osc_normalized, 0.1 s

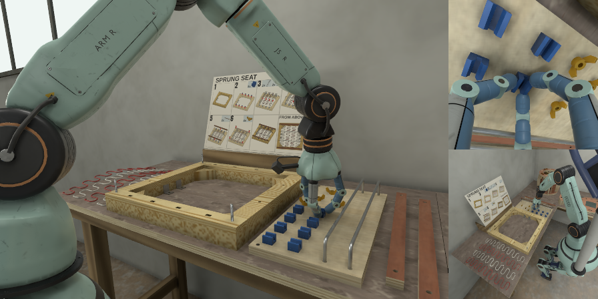R 430 -287 21, 18 0 -98, 98 0 18, 19, tips 0 -17 145, 16 8 146, -16 8 146. Base. Camera -200 -458 283, 81 56 -18, 56 -83 -4

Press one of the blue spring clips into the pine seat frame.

[0.005, 0.004, 0.078, 0.000, 0.000, 0.000, 0.94, 0.000, 0.000, 0.000, 0.000, 0.000, 0.000, 0.000, 0.000, 0.000, 0.000, 0.000, 0.000]
